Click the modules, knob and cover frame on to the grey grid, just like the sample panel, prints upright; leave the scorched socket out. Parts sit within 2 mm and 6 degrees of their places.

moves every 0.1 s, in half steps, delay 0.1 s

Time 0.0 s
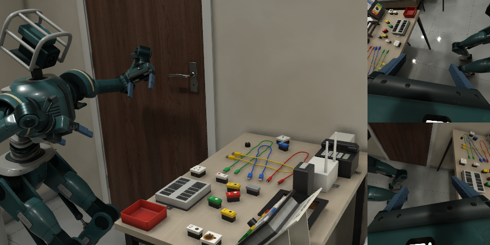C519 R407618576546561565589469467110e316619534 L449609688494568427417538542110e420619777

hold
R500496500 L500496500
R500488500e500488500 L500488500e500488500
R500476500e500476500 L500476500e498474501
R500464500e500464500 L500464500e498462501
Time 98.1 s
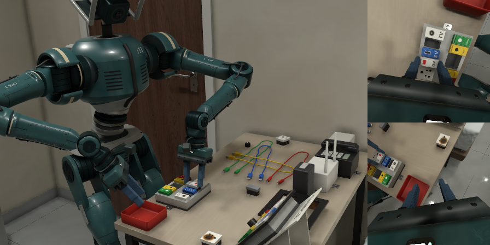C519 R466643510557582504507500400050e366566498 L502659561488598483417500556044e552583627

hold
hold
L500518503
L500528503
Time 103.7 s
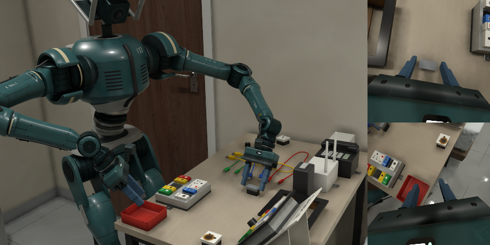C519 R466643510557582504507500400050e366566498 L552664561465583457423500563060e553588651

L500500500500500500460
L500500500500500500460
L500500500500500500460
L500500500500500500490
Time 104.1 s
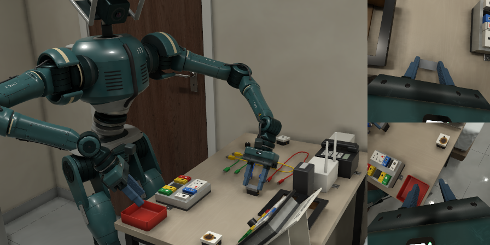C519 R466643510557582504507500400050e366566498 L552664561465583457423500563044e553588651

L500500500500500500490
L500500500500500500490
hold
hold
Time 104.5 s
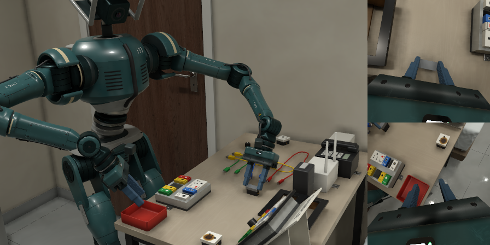C519 R466643510557582504507500400050e366566498 L552664561465583457423500563044e553588651

hold
hold
L500486500
L500470500
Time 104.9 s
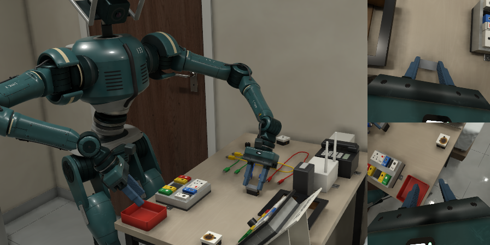C519 R466643510557582504507500400050e366566498 L552663561464583457423500563044e553588651

L496446498
L486434498500498500500
L461442491e508466514
L433464487500498500500e506474505
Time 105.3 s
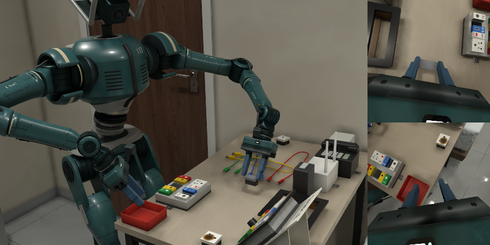C519 R466643510557582504507500400050e366566498 L548652560465583457422500563044e555582654

L410484482500496500500
L399494480
L395498478498496501500
L395500478498494501500
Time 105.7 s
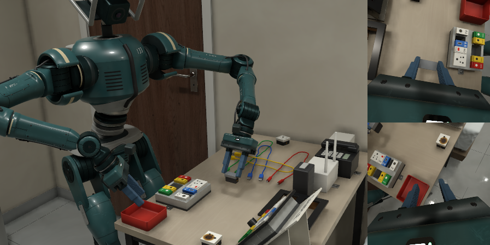C519 R466643510557582504507500400050e366566498 L528649556466583456421500561044e556580651

L393500479
L393500479500496500500
L397500479500496500500
L407502482500494500500e491516447
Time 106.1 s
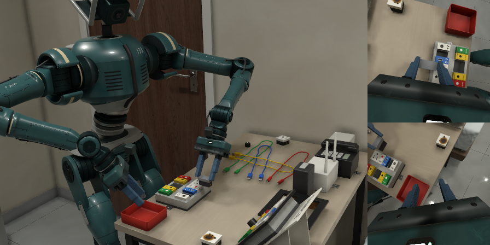C519 R466643510557582504507500400050e366566498 L506649552468583455419500558044e555583642

L428506486
L451510491
L476512495
L494510499
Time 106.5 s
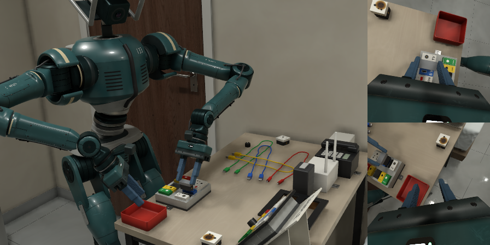C519 R466643510557582504507500400050e366566498 L495651550468583454418500557044e553586635

hold
hold
hold
hold
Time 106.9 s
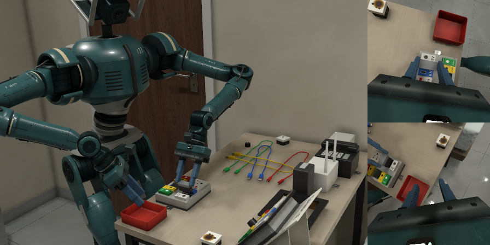C519 R466643510557582504507500400050e366566498 L495652551468583454418500557044e553587635

hold
hold
hold
L499508498500498500500
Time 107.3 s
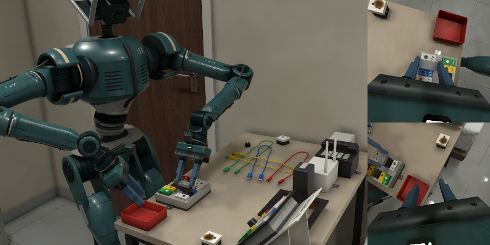C519 R466643510557582504507500400050e366566498 L495652551468583454418500557044e553587636

L499518498
L498524501
L498522501
L498522501
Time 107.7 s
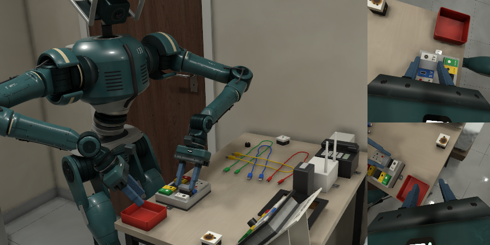C519 R466643510557582504507500400050e366566498 L495656551469583454417500556044e552589635

L500520500
L500520500
L500518500
L500504500
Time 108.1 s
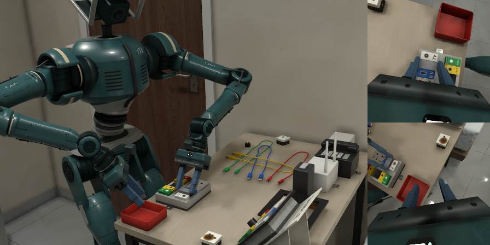C519 R466643510557582504507500400050e366566498 L495659551469583454417500556044e551590635

hold
L500504500
L500514500
L501526502
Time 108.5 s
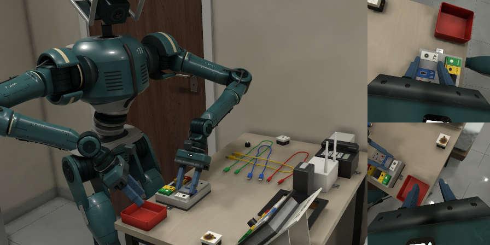C519 R466643510557582504507500400050e366566498 L495659551469583454417500556044e551591635

L502534503
L502542506
L502538506
hold
